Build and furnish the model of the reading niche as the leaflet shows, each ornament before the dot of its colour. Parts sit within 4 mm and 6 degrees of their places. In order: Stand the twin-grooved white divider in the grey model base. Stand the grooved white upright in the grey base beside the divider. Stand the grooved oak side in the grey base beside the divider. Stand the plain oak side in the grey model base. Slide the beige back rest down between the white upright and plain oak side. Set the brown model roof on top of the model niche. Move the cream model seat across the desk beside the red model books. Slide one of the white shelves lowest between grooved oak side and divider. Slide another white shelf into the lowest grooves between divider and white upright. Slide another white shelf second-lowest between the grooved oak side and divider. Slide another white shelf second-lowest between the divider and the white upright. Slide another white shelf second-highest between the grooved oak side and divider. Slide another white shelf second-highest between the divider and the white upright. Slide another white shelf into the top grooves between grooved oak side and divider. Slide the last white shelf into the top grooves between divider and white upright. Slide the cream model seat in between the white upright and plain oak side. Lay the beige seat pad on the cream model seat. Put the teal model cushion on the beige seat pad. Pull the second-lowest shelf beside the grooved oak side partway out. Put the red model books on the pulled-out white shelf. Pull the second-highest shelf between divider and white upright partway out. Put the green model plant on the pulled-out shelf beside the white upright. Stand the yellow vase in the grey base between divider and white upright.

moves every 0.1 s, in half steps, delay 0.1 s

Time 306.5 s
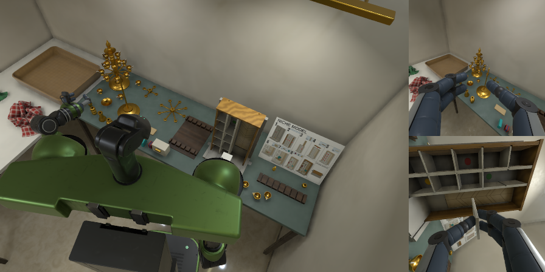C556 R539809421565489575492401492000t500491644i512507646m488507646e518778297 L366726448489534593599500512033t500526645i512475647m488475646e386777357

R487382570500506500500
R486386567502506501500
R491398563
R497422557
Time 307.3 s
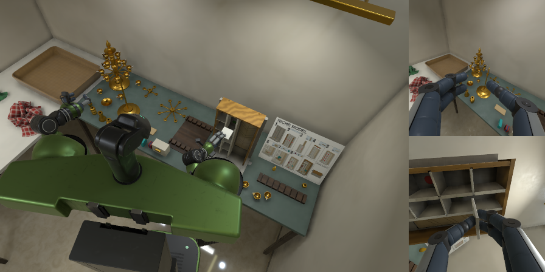C556 R537782441569490572493401493000t500491644i512507646m488507646e514781316 L366726448489534593599500512033t500526645i512475647m488475646e386777357

R504498505
R503498502
hold
hold
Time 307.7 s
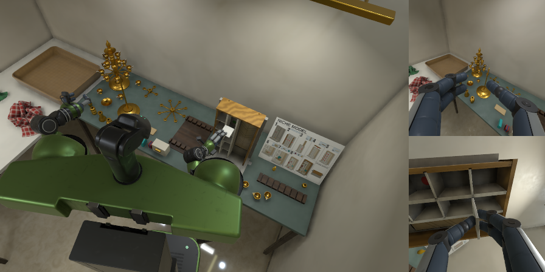C556 R538782442569490572493401493000t500491644i512507646m488507646e514781317 L366726448489534593599500512033t500526645i512475647m488475646e386777357

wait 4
R502498497
hold
hold
R504500500504500498500
R506502501507498497500
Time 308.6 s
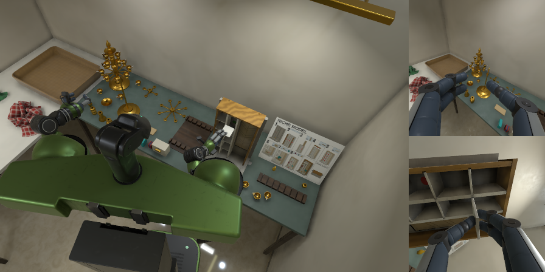C556 R538782442569490572493401493000t500491644i512507646m488507646e514781317 L366726448489534593599500512033t500526645i512475647m488475646e386777357

R507502504
R507502504504500498500
R507500504
R506500506501500498500
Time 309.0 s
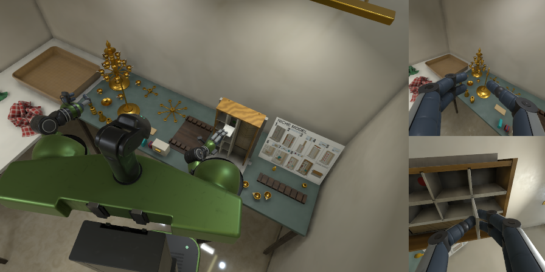C556 R539782444568486572491401490000t500491644i512507646m488507646e514781317 L366726448489534593599500512033t500526645i512475647m488475646e386777357

R506500506
R506500506
hold
R503498502
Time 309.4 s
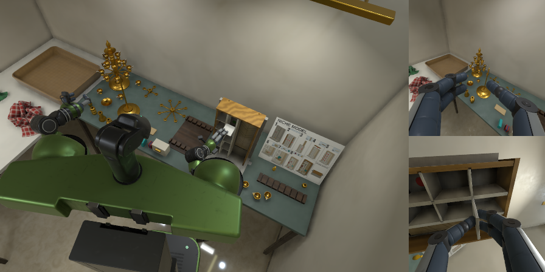C556 R540782445568486572490401490000t500491644i512507646m488507646e514781318 L366726448489534593599500512033t500526645i512475647m488475646e386777357

hold
R503498499
hold
hold
R508500510
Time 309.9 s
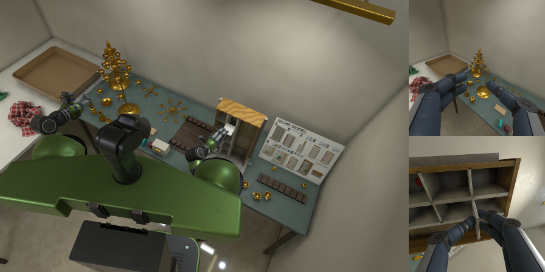C556 R540782445568486572491401490000t500491644i512507646m488507646e514781318 L366726448489534593599500512033t500526645i512475647m488475646e386777357

R514500523500502500500
R519500533
R521498534503504499500
R516500527
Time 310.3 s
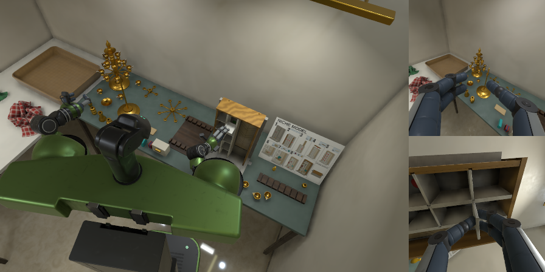C556 R542782450569486571490401490000t500491644i512507646m488507646e513781323 L366726448489534593599500512033t500526645i512475647m488475646e386777357

R511498516t500519490i500482491m500482491
R507498507
R503498502
hold
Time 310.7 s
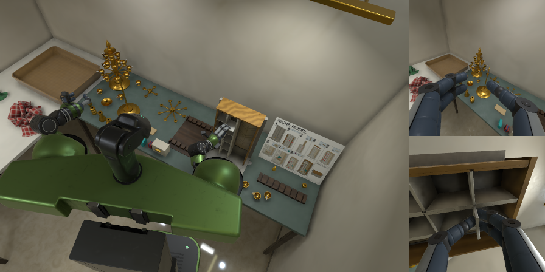C556 R544782452569485571490401489000t500491644i512507646m488507646e513781325 L366726448489534593599500512033t500526645i512475647m488475646e386777357

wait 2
Rt500510496i500491496m500491496
R500498496t500501500i500499500m500499500
Rt500498500i500501500m500501500
R500498493t500497500i500503500m500503500
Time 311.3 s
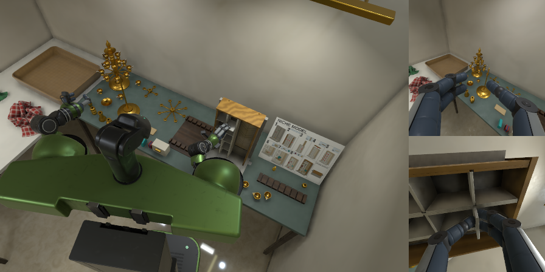C556 R544782453569485571490401489001t500490645i512508647m488508647e513781326 L366726448489534593599500512033t500526645i512475647m488475646e386777357

Rt500497499i500504499m500504499
R498500492
R490500478t500498500i500502500m500502500
R485502464i500503500m500503500
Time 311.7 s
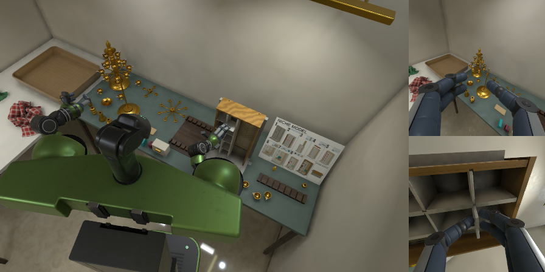C556 R543782451569485571490401489008t500487644i512512646m488512646e513781324 L366726448489534593599500512033t500526645i512475647m488475646e386777357

R495512459t500499501
R512524465t500499501
R524522489500500500500t500499501
R528514513m500501501
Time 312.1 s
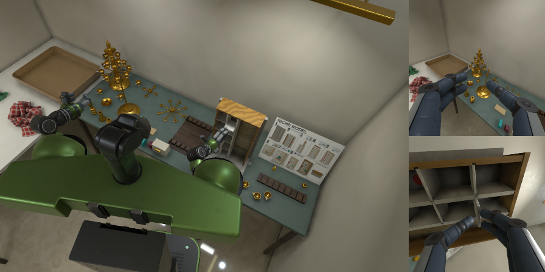C556 R544785446569485571490401489011t500485645i512514646m488514646e513781319 L366726448489534593599500512033t500526645i512475647m488475646e386777357

R528506531
R524502536
R518502528i500499500
R513500517
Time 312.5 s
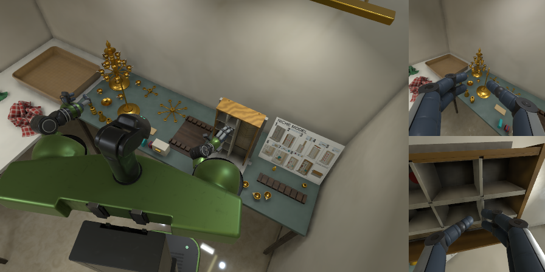C556 R547786452569485571490401489013t500485645i512516647m488515647e513781324 L366726448489535593599500512033t500526645i512475647m488475646e386777357

Ri500498500
R505498503i500497500
hold
Ri500497500
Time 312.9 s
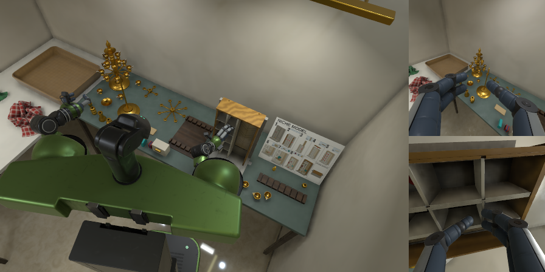C556 R548786453569485571490401489013t500485645i512516647m488515647e513781325 L366726448489534593599500512033t500526645i512475647m488475646e386777357

hold
hold
R494500482t500492500i500506500m500508500
R481502462500502504500t500483500i500516499m500516500
R462512448502508520500t500476500i500526499m500522500
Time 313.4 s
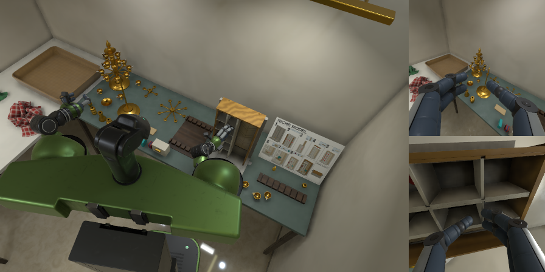C556 R547786452569485571490401489019t500482646i512517647m488518647e513781325 L366726448489535593599500512033t500526645i512475647m488475646e386777357

R447522441507514538500t500473500i500527500m500526500
R440532448511520554500t500472500i500529500m500529500
R440540456512522564500t500472500i500525500m500530500
R439542462511524568500t500480499i500521499m500522499
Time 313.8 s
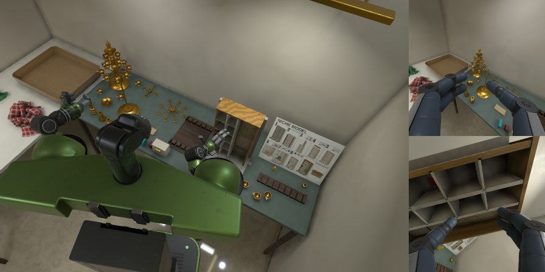C556 R538791442577501563515402484090t500446646i512553647m488553648e513781319 L366726448489534593599500512033t500526645i512475647m488475646e386777357

R437544461510526570500t500488499
R440542460510526567500
R443538462509524565500i500502500
R455530467508520555500
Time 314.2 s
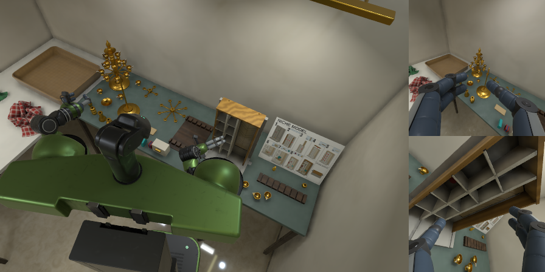C556 R529798437580526554544414475113t500434645i512565646m488565647e513781319 L366726448489535593599500512033t500526645i512475647m488475646e386777357

R464524475507514542500
R476514482505510527500
R487508490502506515500
R494504494
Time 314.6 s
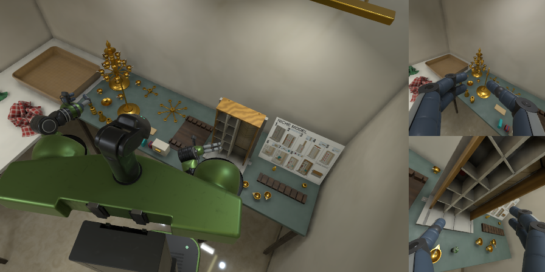C556 R523803433576543548561427468114t500434645i512565647m488565647e514781318 L366726448489534593599500512033t500526645i512475647m488475646e386777357

hold
hold
R502500497502500501500
R502498497
hold
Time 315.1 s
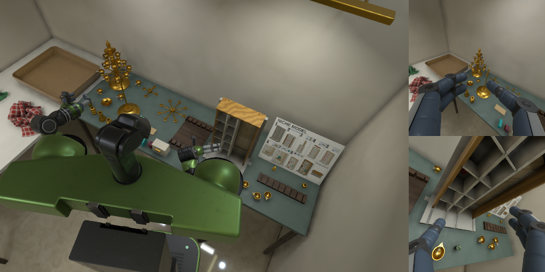C556 R522803432576544548562428468114t500434645i512565647m488565647e514781318 L366726448489534593599500512033t500526645i512475647m488475646e386777357

hold
hold
B502503502
B508511506
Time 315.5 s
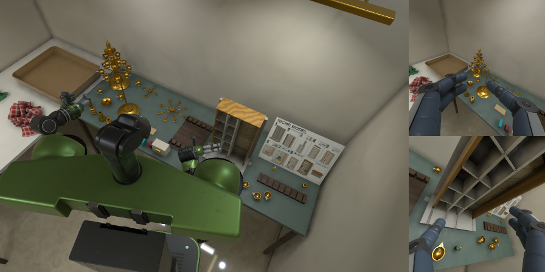C556 R523803432576544548562428467114t500434645i512565647m488565647e514781318 L366726448489534593599500512033t500526645i512475647m488475646e386777357

B516522513
B524533520
B530543525
B534549528
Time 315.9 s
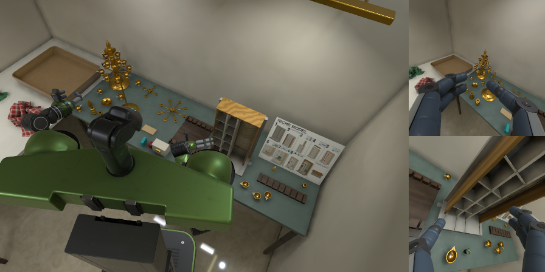C556 R505803446573544552564429471114t500434645i512565647m488565647e502781332 L348725453483534593598501517033t500526645i512475647m488475646e372777364

B535550529
B534548529
B530544526
B525537522
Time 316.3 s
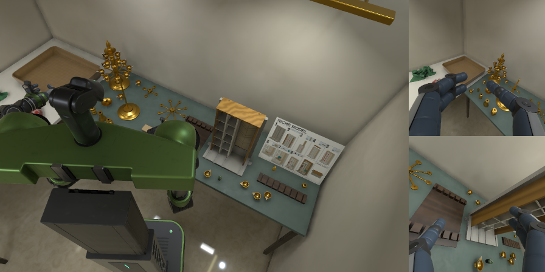C556 R473803468569544558565428476114t500434645i512565647m488565647e481781353 L315726462476535591597500525033t500526645i512475647m488475646e349777374

B519526516
B511515509
hold
hold
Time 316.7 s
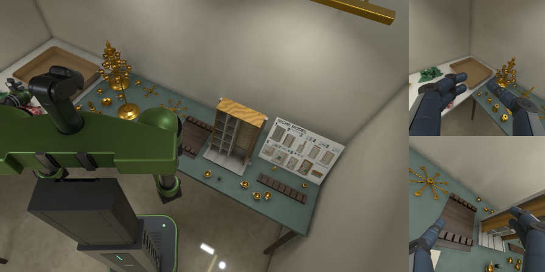C556 R461803475567543560566428478114t500434645i512565647m488565647e473781359 L304726464473535590596500528033t500526645i512475647m488475646e340777377

hold
hold
hold
hold
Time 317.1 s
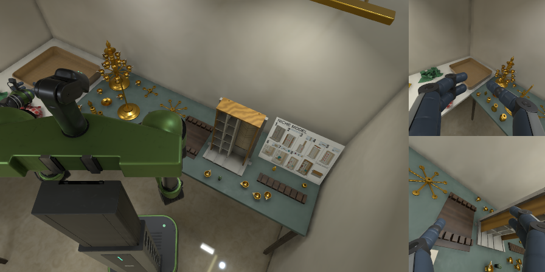C556 R463803474567544560567429478114t500434645i512565647m488565647e473781359 L306725463473534590596501528033t500526645i512475647m488475646e341777377

hold
hold
hold
L506496494
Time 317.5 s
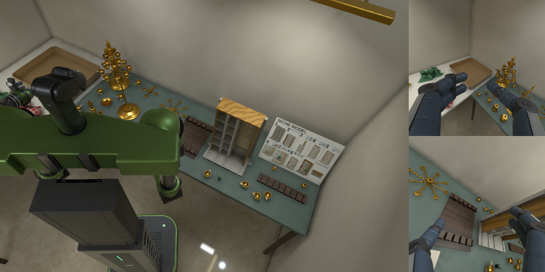C556 R462803474567544560566428478114t500434645i512565647m488565647e473781360 L305726464473535590596500528033t500526645i512475647m488475646e340777377

hold
hold
hold
R501502498 L501502498
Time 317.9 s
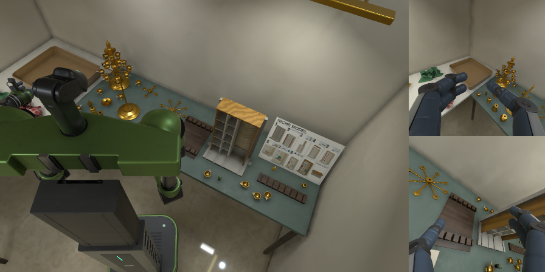C556 R462803474567544560566428478114t500434645i512565647m488565647e473781360 L305726463473534590596500528033t500526645i512475647m488475646e340777377

R502514497e500514500 L502512497e500514500
R502532497e500532500 L503530495e500532500
R502550497e500548500 L503550495e504548498
R501562498e500554500 L502562497e509556494
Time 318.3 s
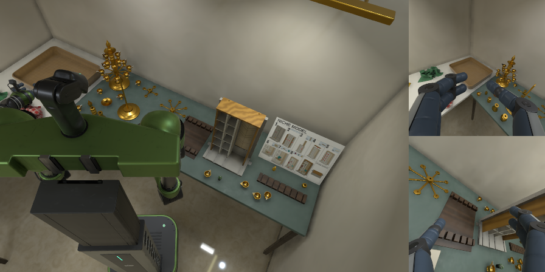C556 R462807474567544560566428478114t500434645i512565647m488565647e473785360 L305730463473534590596500528033t500526645i512475647m488475646e341781376

R501562498e500554500 L501562498e508556495
R501558498e500554500 L501556498e503554499
R501554498e500554500 L501552498e499554502
R501548498e499554502 L502548497e495552504
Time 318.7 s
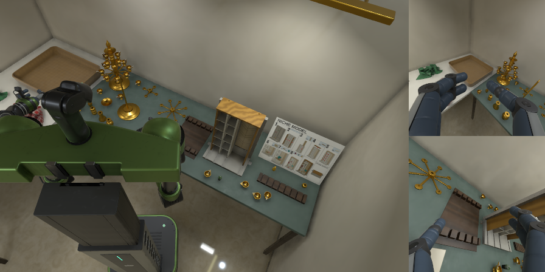C556 R462816474567544560566428478114t500434645i512565647m488565647e473792360 L305739463473534590596500528033t500526645i512475647m488475646e342788376

R501538498e498552503 L502536497e489548510
hold
hold
hold
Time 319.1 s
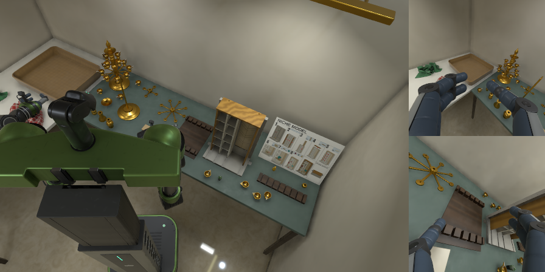C556 R462822474567544560566428478114t500434645i512565647m488565647e473801360 L305745463473534590596500528033t500526645i512475647m488475646e340797377

hold
R495506490501504510500
R487512483501508522500
R474522470501512536500
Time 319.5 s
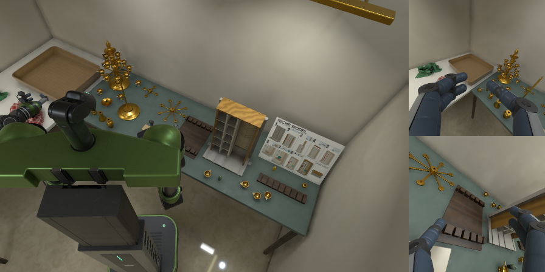C556 R461823474566545560568430477114t500434645i512565647m488565647e473801360 L305745463473534590596500528033t500526645i512475647m488475646e340797377

R463528461500516549500
R456534454499520558500
R454536450498522563500
R452538449499524566500
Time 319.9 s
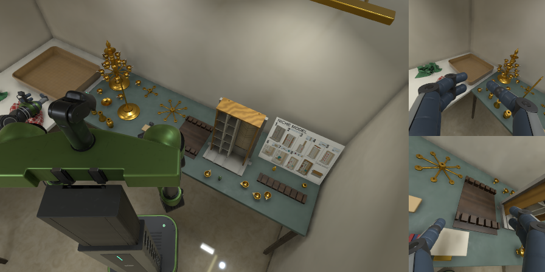C556 R455828467557562554582451470114t500434645i512565647m488565647e474800356 L305745463473534590596500528033t500526645i512475647m488475646e340797377

R452534449499524566500
R455530448498522563500
R458526450499520558500
R468528461499518547500
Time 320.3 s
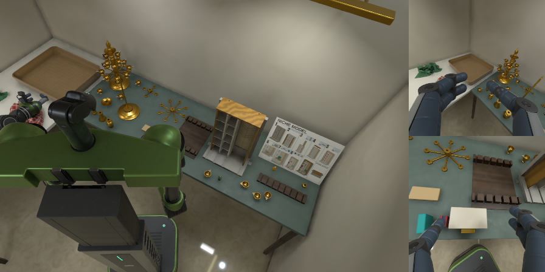C556 R447834459537580547590482459114t500434645i512565647m488565647e478800350 L305745463473534590596500528033t500526645i512475647m488475646e340797377

R478530475499514535500
R490526489501508522500
R497518498
R500510500
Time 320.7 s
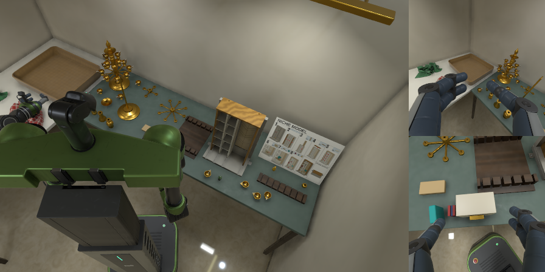C556 R443839455525586544588499452114t500434645i512565647m488565647e480799344 L305745463473534590596500528033t500526645i512475647m488475646e340797377

R501506498
hold
hold
hold
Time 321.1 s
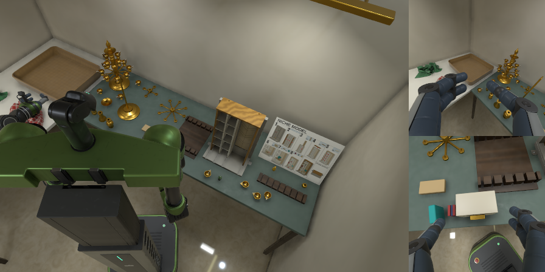C556 R442840455524586544588500453114t500434645i512565647m488565647e480798344 L305745463473534590596500528033t500526645i512475647m488475646e340797377

R507514507
R511532516
R516548524499500502500
R518556528
R516552527
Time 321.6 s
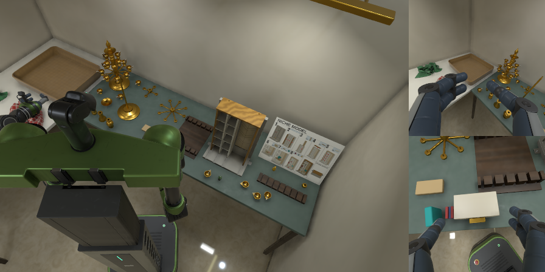C556 R444845458524587544588500453114t500434645i512565647m488565647e478799345 L305745463473535590596500528033t500526645i512475647m488475646e340797377

R515546521
R509532513
R507518507
R503508502
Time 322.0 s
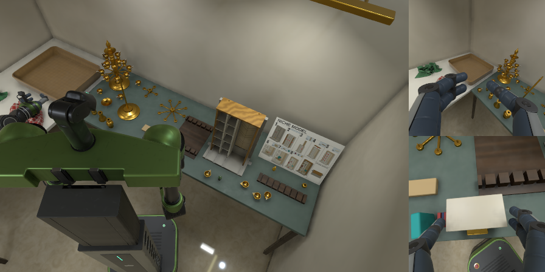C556 R446852462523587544588500453114t500434645i512565647m488565647e477799347 L305745463473534590596500528033t500526645i512475647m488475646e340797377

R502504501
hold
hold
hold
